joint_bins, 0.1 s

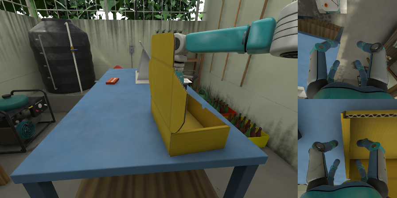R joints 64 42 -58 58 80 -80 -98, 589 -292 46, 3 13 -99, -54 83 9, 64, tips 0 -38 123, 39 0 123, 0 39 123, -38 0 123. L joints 68 56 -55 115 88 -100 26, 409 218 176, -1 1 -100, -71 70 1, 64, tips 0 39 123, 39 0 123, 0 -39 123, -38 0 123. Torso joints 465. Base. Head -22 24. Camera 162 -34 273, 85 -34 -41, -37 -93 0

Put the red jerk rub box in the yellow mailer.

129 129 129 130 128 126 129 130 128 128 128 128 128 128 128 128 128 128 128 128 128 128 128 128 128 128 128 130 128 128 128 128 128 128 128 128 128 128 128 128 128 128 128 128 128 128
